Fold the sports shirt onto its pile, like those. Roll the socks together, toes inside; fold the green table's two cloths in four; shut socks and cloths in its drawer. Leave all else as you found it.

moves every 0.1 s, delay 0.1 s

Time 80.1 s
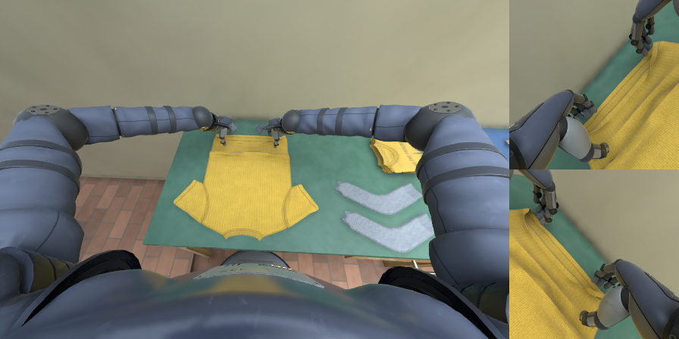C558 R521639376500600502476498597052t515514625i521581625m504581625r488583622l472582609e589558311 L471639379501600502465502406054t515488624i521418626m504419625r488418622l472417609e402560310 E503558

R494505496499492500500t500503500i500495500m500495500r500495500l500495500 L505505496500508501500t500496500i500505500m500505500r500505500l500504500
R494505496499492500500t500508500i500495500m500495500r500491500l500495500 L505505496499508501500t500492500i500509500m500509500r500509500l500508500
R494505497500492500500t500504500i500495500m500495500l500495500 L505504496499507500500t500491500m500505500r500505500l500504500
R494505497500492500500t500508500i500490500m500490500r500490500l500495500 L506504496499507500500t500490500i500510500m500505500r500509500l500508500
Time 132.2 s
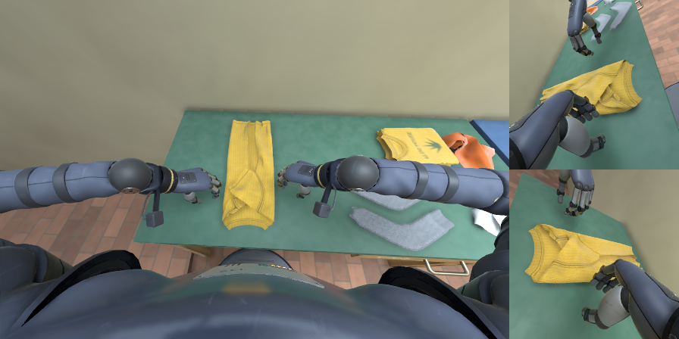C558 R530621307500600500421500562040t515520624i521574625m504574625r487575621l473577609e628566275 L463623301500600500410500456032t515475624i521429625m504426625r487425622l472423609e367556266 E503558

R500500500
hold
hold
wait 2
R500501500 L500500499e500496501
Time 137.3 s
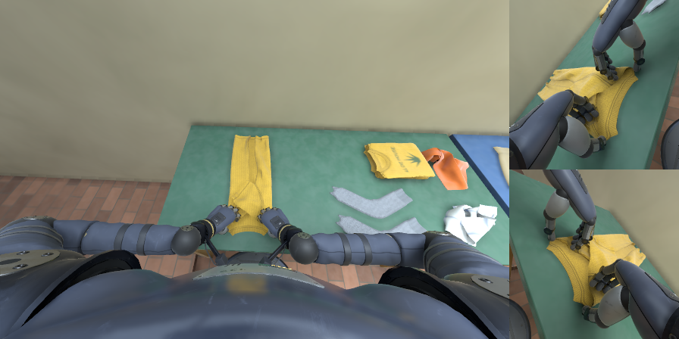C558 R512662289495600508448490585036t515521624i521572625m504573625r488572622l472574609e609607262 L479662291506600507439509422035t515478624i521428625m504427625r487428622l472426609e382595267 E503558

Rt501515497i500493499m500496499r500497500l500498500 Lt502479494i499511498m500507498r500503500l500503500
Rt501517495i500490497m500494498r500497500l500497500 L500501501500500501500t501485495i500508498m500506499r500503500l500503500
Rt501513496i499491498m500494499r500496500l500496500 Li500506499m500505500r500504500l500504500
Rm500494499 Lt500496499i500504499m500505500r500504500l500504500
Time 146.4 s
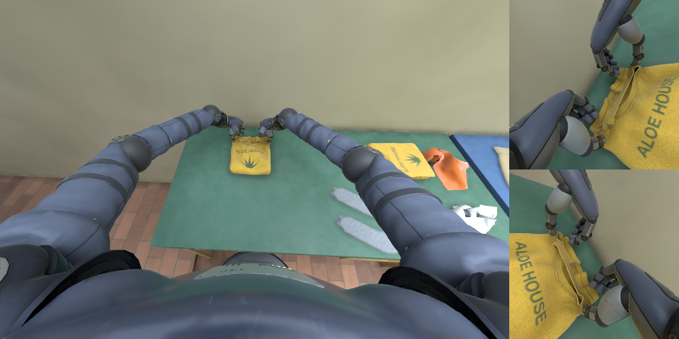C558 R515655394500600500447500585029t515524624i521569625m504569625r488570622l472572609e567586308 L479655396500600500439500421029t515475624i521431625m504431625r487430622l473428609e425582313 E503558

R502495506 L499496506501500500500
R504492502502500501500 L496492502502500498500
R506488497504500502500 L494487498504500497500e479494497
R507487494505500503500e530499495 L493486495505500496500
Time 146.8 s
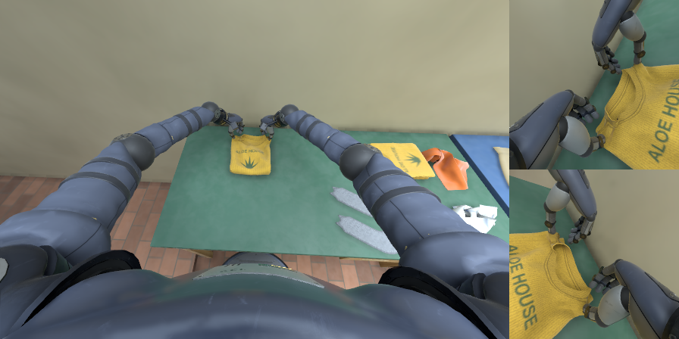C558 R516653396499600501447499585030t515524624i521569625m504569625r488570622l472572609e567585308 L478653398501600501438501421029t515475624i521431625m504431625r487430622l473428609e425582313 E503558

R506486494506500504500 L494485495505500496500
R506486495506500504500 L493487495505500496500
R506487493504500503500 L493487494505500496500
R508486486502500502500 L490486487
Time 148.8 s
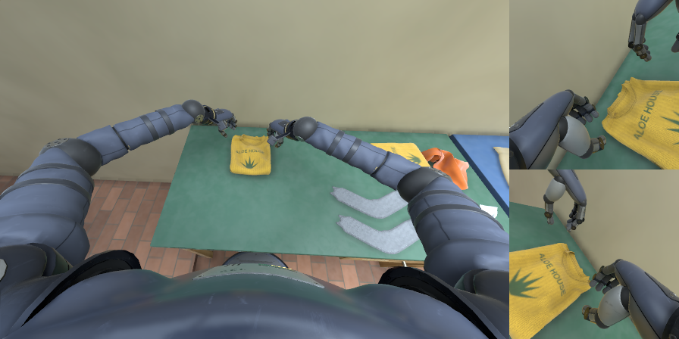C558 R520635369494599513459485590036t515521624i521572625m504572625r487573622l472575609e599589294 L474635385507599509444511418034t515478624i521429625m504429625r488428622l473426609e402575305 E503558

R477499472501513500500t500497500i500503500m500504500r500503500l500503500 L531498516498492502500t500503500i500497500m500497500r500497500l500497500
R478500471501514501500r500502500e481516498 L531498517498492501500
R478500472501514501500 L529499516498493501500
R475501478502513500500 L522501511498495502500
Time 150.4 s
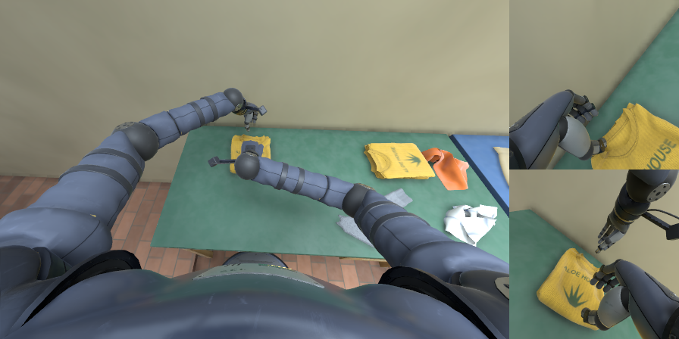C558 R494636348501598521505479598044t515518624i521576625m504577625r487577622l472579609e571606292 L496636396500600500461500408041t514481624i521425625m504425626r488424622l473422609e430576317 E503558

hold
L499501500
R500505500e500503502 L499505500e500503501
R500513500e500511502 L500513500e500511501
R500521500e500519501 L501521500e501520500
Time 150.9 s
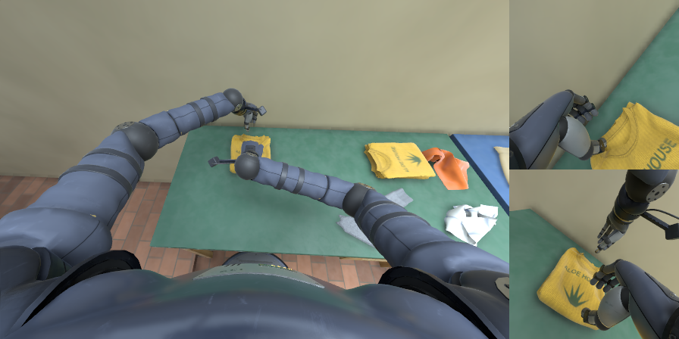C558 R494636348501598521505479598044t515518624i521576625m504577625r487577622l472579609e571605293 L496637396500600500461500408041t514481624i521425625m504425626r488424622l473422609e430575317 E503558

R500525500e500522499 L501525500e502524500
R500525500e500522499 L500525500e502523499
R500522500e500521499 L500522500e501521500
R500516500e500519501 L500516500e499518501
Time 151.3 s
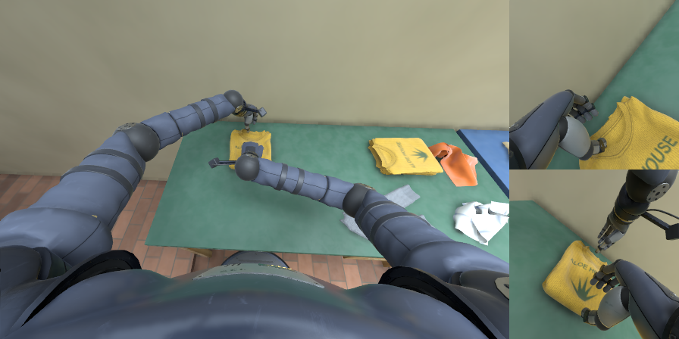C558 R494638348501598520505480598044t515518624i521576625m504577625r487577622l472579609e571605292 L496638396500600500461500408041t514481624i521425625m504425626r488424622l473422609e431575317 E503558

Re500513502 Le498511501
L499501500
hold
R500500499
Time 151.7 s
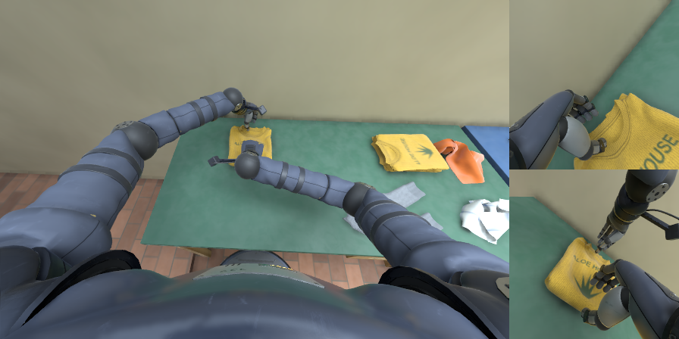C558 R494636348501598520505480598044t515518624i521576625m504577625r487577622l472579609e571605293 L496636396500600500461500408041t514481624i521425625m504425626r488424622l473422609e430575317 E503558

hold
R500502500 L501501500
R500505500 L501505500499500501500
R500508500 L501509501498500501500
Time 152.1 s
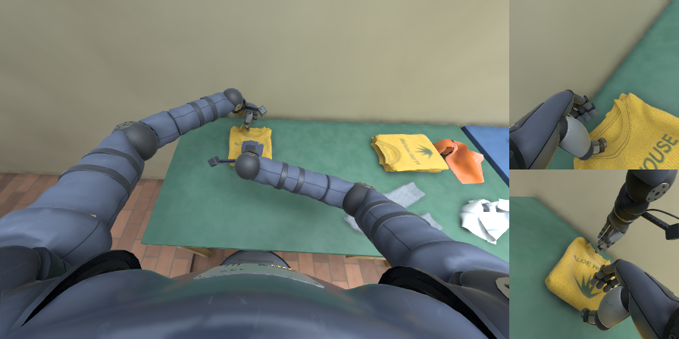C558 R494636348501598520505479598044t515518624i521576625m504577625r487577622l472579609e571605293 L496637396500600500461500408041t514481624i521425625m504425626r488424622l473422609e430576317 E503558

R500509500 L501512501498500501500
R500510500 L501512501498500501500
R500510499 L502512501498500501500
R500509499 L501511502498500501500
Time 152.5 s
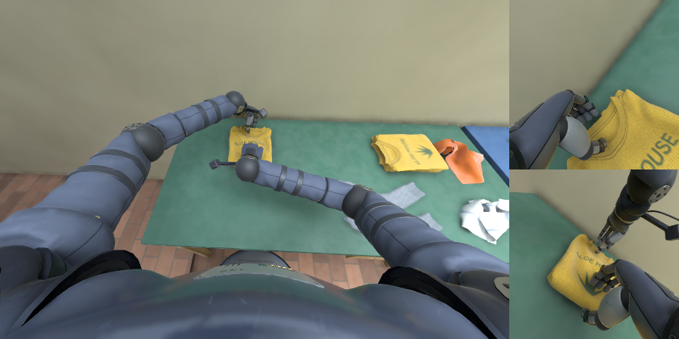C558 R494640348501598520505480598044t515518624i521576625m504577625r487577622l472579609e571607292 L497642396498600497461496408041t514481624i521425625m504425626r488424622l473422609e434577317 E503558

R500508500 L501508501
R500507500 L501506500
R500505500 L500505500
R500505500 L499505500
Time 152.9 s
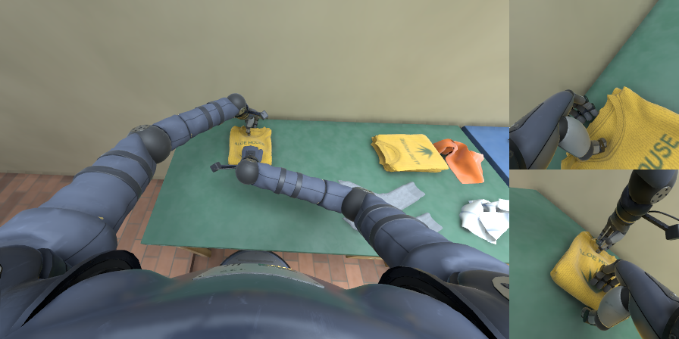C558 R494644348501598520505480598044t515518624i521576625m504577625r487577622l472579609e571608290 L497645397498600495461495408041t514481624i521425625m504425626r488424622l473422609e437578317 E503558

R500506500 L500505500
R500506500 L500505500
hold
hold
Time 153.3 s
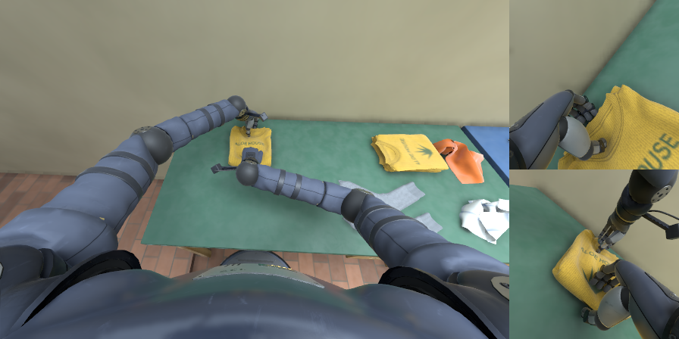C558 R494646348501598521505479598044t515518624i521576625m504577625r487577622l472579609e570608290 L497647397498600495461495408041t515482624i521425625m504425626r488424622l473422609e438579317 E503558

Lt501500500
hold
R500501500501500500500t501502500i500499500r500495500l500495500 L500501499t501496500i500501500m500501500r500506500l500506500
R500501501502500500500t501509499i500496500m500498500e501498502 L499501498t501489499i500504500m500503499
R500501502503500500500t501514498i500493499m500496499 L499502498t501482497i500508499m500505499
R501501503503500500500t502520496i500490498m500494499r500498500l500498500 L499502498t501479495i500511498m500507498r500503500l500503500
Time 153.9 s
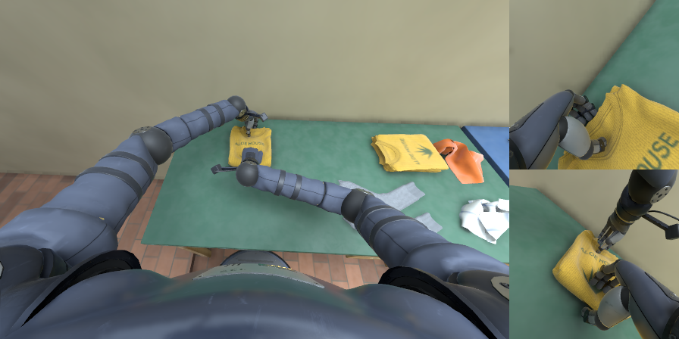C558 R494646348501598522505478597041t515520624i521575625m504577625r487573622l472575610e571608290 L497647397498600495461495408037t515478624i521426625m504426625r488429622l473427609e437579317 E503558

R500500502503500500500i500491498m500494499r500497500l500497500 L499501498t501483495i500510498m500507499r500503500l500503500
R500500501t501513497i500491499m500494500r500496500l500496500 L498500498t501489497i500508499m500506499r500504500l500505500
R500500501502500500500t500508498i500493499m500495499r500495500l500495500 L499500498t500494498i500506499m500505499r500505500l500505500
R500500502503500500500t500505499m500496500r500495500l501495500 L499500498m500504500r500505500l500505500
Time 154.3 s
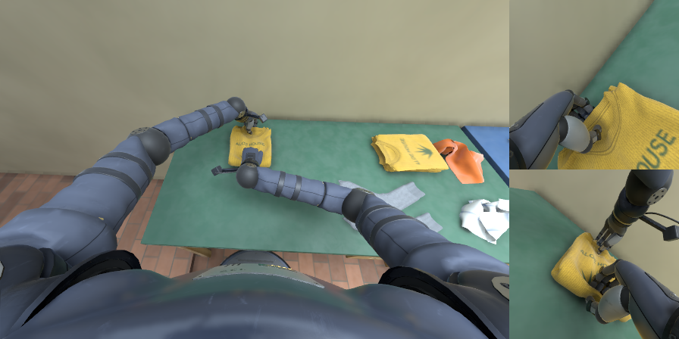C558 R494646349501597525505475597013t517539620i521565623m504570624r488570622l472571610e571608290 L496647395498600495461495408007t517458619i521438623m504434624r488433622l472431609e436580316 E503558

R500501502503500499500t500504499i500495499m500496499r500495500l501495500 L499500498t500496499i500504499m500504500r500504500l500504500
R500501502503500499500t500501500i500496500m500497500 L499500498r500503500l500503500
R500500502503500500500t500504499i499495499m500497500r500497500l500497500 L499500497t500496499i500504499m501504499r500503500l500503500
R500500501502500500500t500503499r500497500l500498500 L499500497t500495499i500505499
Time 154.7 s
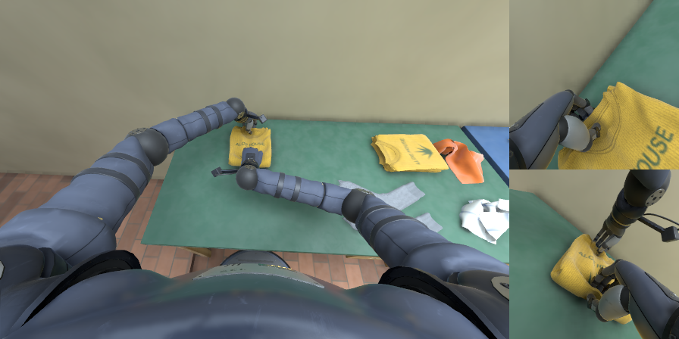C558 R494646350502595530505470595006t517542620i521562624m504564623r488564622l473566610e571608290 L496647395498600495461495408001t517455619i521440623m504438624r488438622l472436609e435580316 E503558

R501501501502501500500t500507498i499493498m500497500l500498500 L499500498m500503500r500503500l500502500
R500501502503501500500r500498500l500498500 L499500498t500495499i500506499
Rm500498500 L499500498t500494498i499507498m500503500r500502500l500502500
R500500501t501505499i500494499m500498500r500498500l500498500 Lt500493498i499508498r500502499l500502500
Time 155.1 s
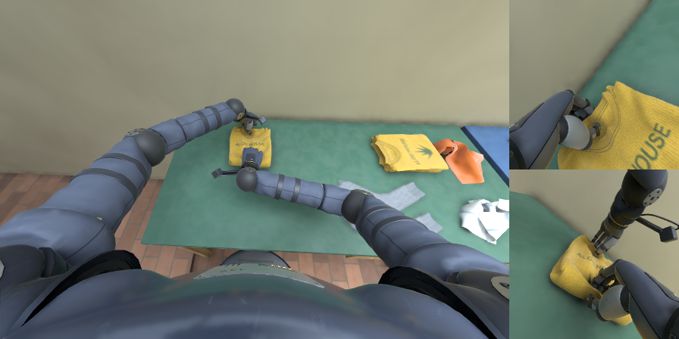C558 R495646351502594533506467594004t516543620i520561624m504562624r488561622l473563610e571609289 L495647394498600495461495408000t517454620i521440624m504441624r488441622l472439609e433580316 E503558

Rt500501500i500495499m500499500 Lt500494498r500502499l500503500
Rt500503500i500494499r500498500l500498500 Lm500503499
Rt501509497i500491498m500497500r500498500 Lt501492497i500509497r500502500
Rt501510496i500491497m500497499 Lm500503499l500501500
Rt501511496i500490497m500496499r500498500l500498500
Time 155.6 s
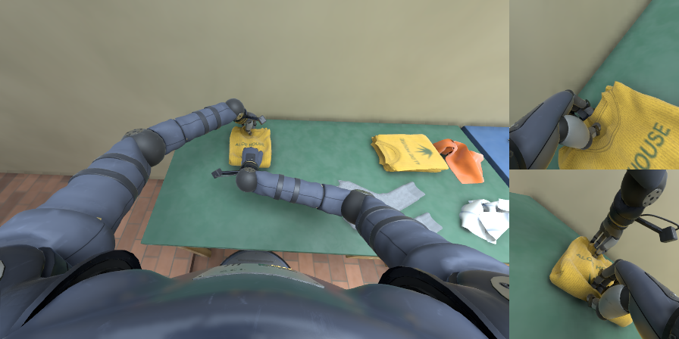C558 R495646351502594534506466594003t516543621i520561625m504560624r488559622l473560610e571609289 L495647393498600495461495408000t517454620i521441624m504443624r488443621l472442609e433580316 E503558

Ri500489497r500498500 Lt501491496i500510497m500503499r500501500
Ll500501500
Rt501511495m500497499r500498500l500499500
Rt501512495i499489496l500498500 Lm500503499r500501500
Rm500497499
Ri499488496
Lt500490496i499510497
Rm500497499r500499499
Lm500503499
R500500500t501513495 L500500500i499511496r500501500l500501500
R500496500r500499500 L500496500m500504499
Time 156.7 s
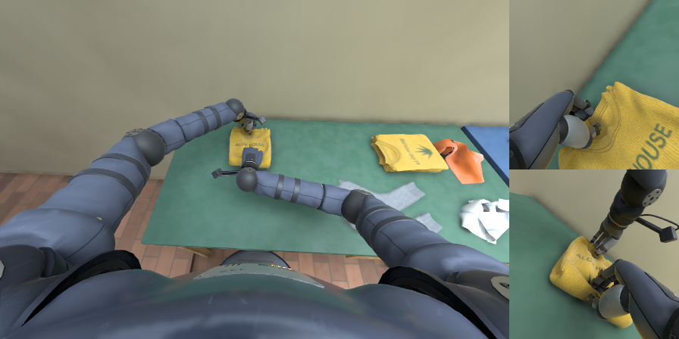C558 R495646351502594534506466594001t516543622i520560625m504558624r487555621l472557610e571609289 L495647393498600495461495408000t517454621i521441625m504444624r488445621l472443609e433580316 E503558

R500491500 L500492500
R500488500m500497499l500499500 L500489500
R500488500i500487496r500499500 L500488500t501489495r500501500
R500488500 L500488500l501501500
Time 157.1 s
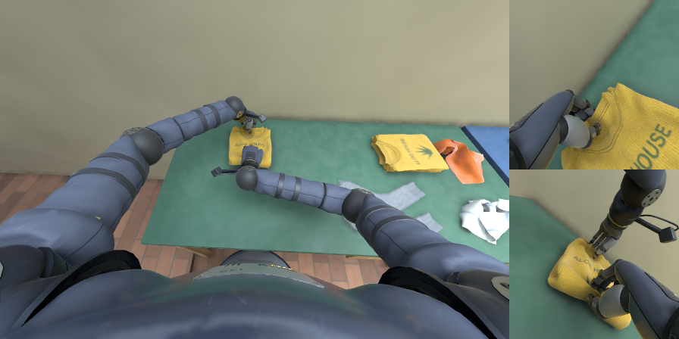C558 R495643351502594534506466594001t516543622i520561626m504557624r487555622l472557610e571608290 L495644393498600495461495408000t516454621i520441625m504445624r488446621l472444609e432579316 E503558

R500488500m501497499 L500488500i500511496
R500488500t501513494m501496499r500499500e501495505 L500488500
R500488500e501494506 L500488500e497491503
R500488500 L500488500
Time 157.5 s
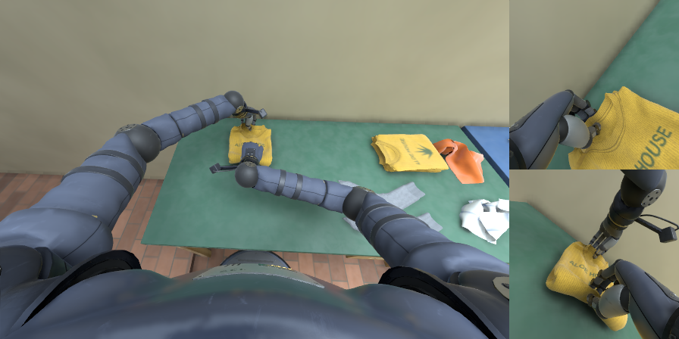C558 R495638351502594534506466594000t516543622i521560626m504557624r487554622l472556609e571607291 L495639393498600496461495408000t517454621i521441625m504446624r488447621l473445609e431577317 E503558

R500488500t501514494i499487495l500499500 L500489500
R500488500 L500488500
R500489500 L500489500
R500493499r500499500 L500493500
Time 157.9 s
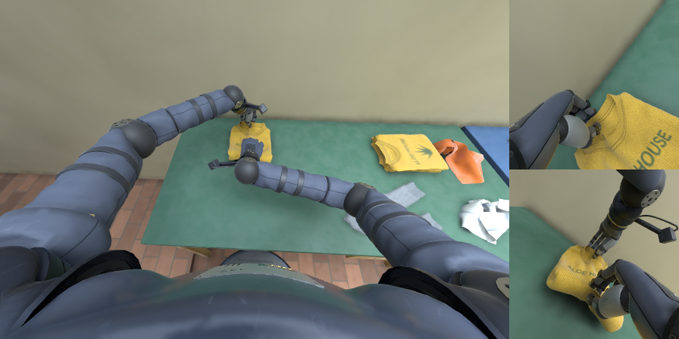C558 R495633351502594534506466594000t516543622i521560626m505556624r487554622l472555610e571605293 L495634393498600495461495408000t517454621i521441625m504446623r488447621l473445609e430574317 E503558

hold
hold
R500500500
hold
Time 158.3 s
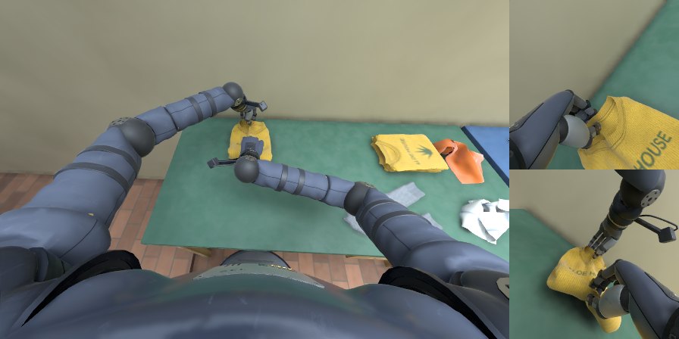C558 R495631351502594534506466594000t516543622i521560626m505556624r487553622l472555609e571605293 L495633393498600495461495408000t517454621i521441625m504446623r488447621l473445609e429573318 E503558

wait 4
R500493500 L501493499
R500486499 L501486499
R501482499 L500482499
R501483498 L500482498
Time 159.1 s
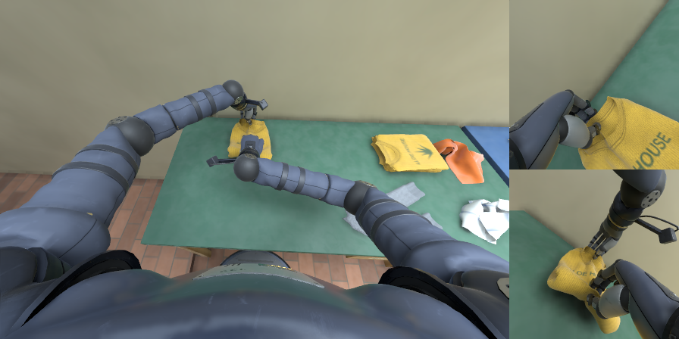C558 R495628351502594534506466594000t516543622i521560626m505556624r487553622l472555609e571604294 L496630393498600495461495408000t517454621i521441625m504446623r488447621l473445609e429572318 E503558

R501483499 L501482499
R500483499e500492507 L501483499
R500483499 L501483499
R502483498500499500500 L501484499500499500500
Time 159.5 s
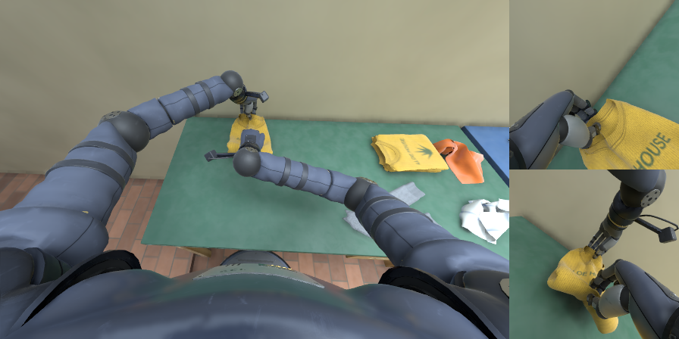C558 R495621350502594534506466594000t516543622i521560626m505556624r487553622l472555609e571602296 L496623393498600495461495408000t517454621i521441625m504446623r488447621l473445609e427569318 E503558

R506485496500497500500 L501486496499497500500
R510489494500494500500 L501488493500494500500
R512491493500493500500 L502490492500493500500
R513491493500493500500 L502491492500493500500
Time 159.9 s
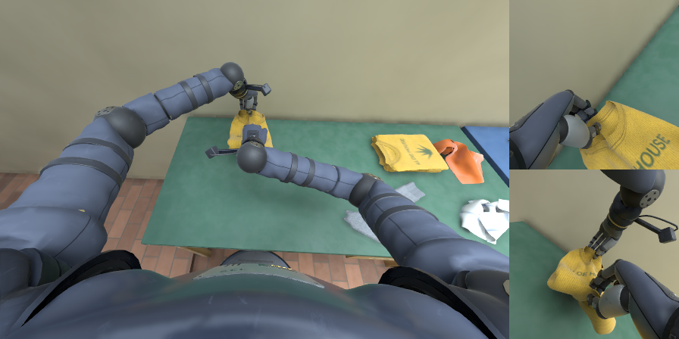C558 R497615349500594534501466594000t516543622i521560626m505556624r487553622l472555609e574600297 L496617391498600495465495407000t517454621i521441625m504446623r488447621l473445609e426567319 E503558

R512490493500493500500 L502491492500493500500
R512491493500493500500 L501491492500493500500e498494501
R512491493500493500500 L501490492500493500500e498493501
R512490493500493500500 L502490492500493500500e499494501
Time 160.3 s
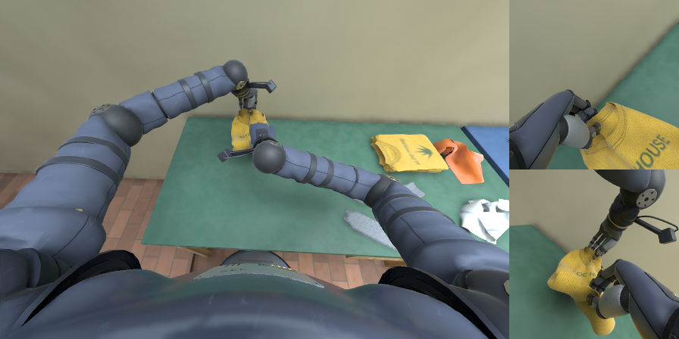C558 R502611346497594534492466594000t516543622i521560626m505556624r487553622l472555609e583598295 L497613388499600495475495403000t517454621i521441625m504446623r488447621l473445609e425565319 E503558

R512490493500493500500 L502490492499493500500
R512491493500493500500 L501491492499493500500
R513493494500491500500e526489492 L501493490500492500500
R514496494500489500500e530487490 L500496487500490500500
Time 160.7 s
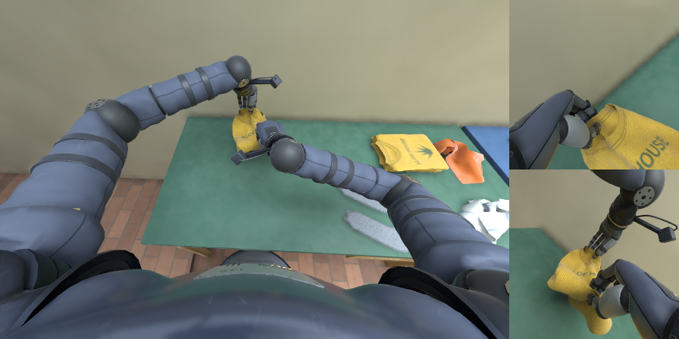C558 R507607343493594533482466592000t516543622i521560626m505556624r487553622l472555609e592596293 L497609384499600495485495401000t517454621i521441625m504446623r488447621l473445609e425563319 E503558

R515497494500488500500 L499498486500488500500
R515498493500488500500 L499498486500488501500
R515497494500488500500 L499497487499488501500
R515498494500488501500 L499497487499489500500
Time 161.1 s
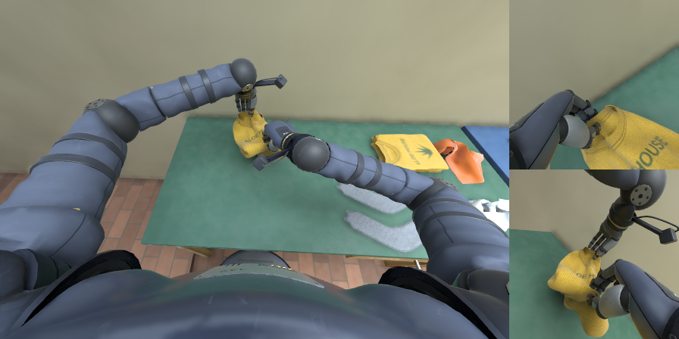C558 R513606341488594532466466588000t516543622i521560626m505556624r487553622l472555609e604590288 L497607379500600495502495400000t516454621i521441625m504446623r488447621l473445609e425563319 E503558

R515498494500489501500 L499497486500489500500
R515498494499489500500 L498498486500488500500
R514497495499488500500 L499498486500488500500
R513498495500489500500 L499498487500489500500
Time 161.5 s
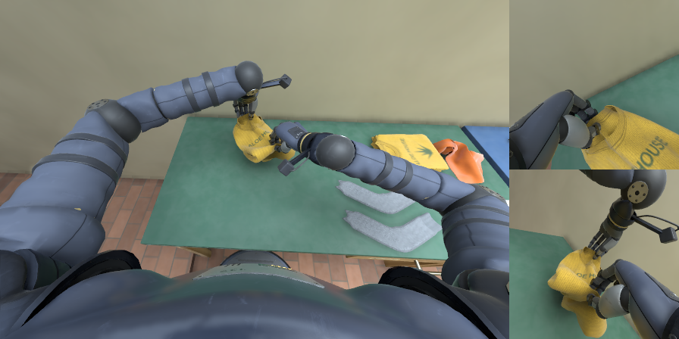C558 R519605338483594529452466581000t516543622i521560626m505556624r487553622l472555609e616584281 L497606373501600495519495402000t516454621i521441625m504446623r488447621l473445609e426563320 E503558

R509499497500493500500 L499499492
L499500497499498501500
R500500500 L499500500
hold
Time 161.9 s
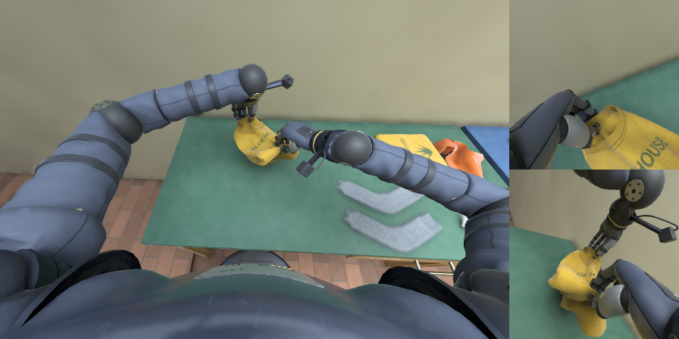C558 R523604337479594527444466575000t516543622i521560626m505556624r487553622l472555609e621579277 L496606370501600495529495404000t516454621i521441625m504446623r488447621l473445609e427564320 E503558

hold
hold
L501499500
L501499500
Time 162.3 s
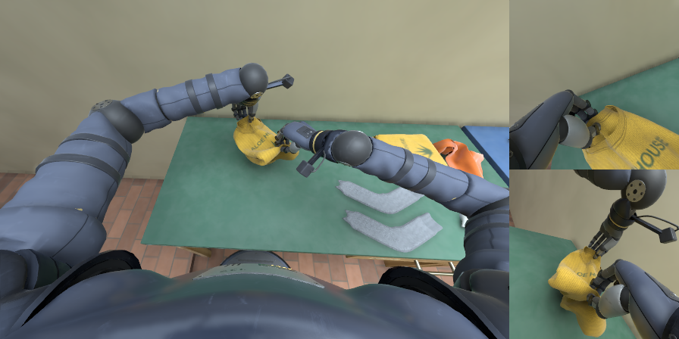C558 R523604337479594527444466575000t516543622i521560626m505556624r487553622l472555609e621579277 L496606370501600495529495404000t516454621i521441625m504446623r488447621l473445609e427563320 E503558

hold
hold
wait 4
R501499500500499500500 L500499499500499500500
R505495501500494500500 L500495495500494500500
